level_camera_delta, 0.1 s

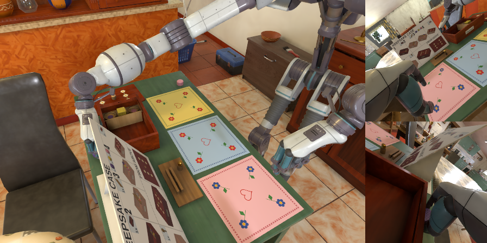R -322 671 585, -5 100 -2, 21 0 -98, 21, tips 22 28 153, 23 85 154, 9 55 82. L 305 541 408, -1 100 1, 95 0 31, 32, tips 21 -22 153, 22 -95 155, 8 -55 93. Base. Camera 695, 0 67 74, 100 0 0

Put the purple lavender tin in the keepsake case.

R500494500500500500485t501510498i501491498m500500497 L500500500500500500501t499500500i500499500m500500500
